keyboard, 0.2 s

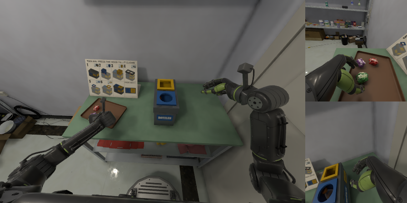R 253 327 385, -62 65 44, 57 -1 82, 23, tips 15 28 125, 24 66 125, 6 66 125, -10 40 66, -21 39 59. L -355 590 410, -11 77 62, 98 -1 18, 62, tips 15 -7 125, 24 -83 125, 6 -85 126, -10 -40 66, -21 -39 59. Base. Head 3 47. Camera 642, 0 73 68, 100 0 0

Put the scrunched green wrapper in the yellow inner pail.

R> x1 L> a3 f19 w12 x7 thumb 0 -2 0 index 0 4 0 middle 0 4 0
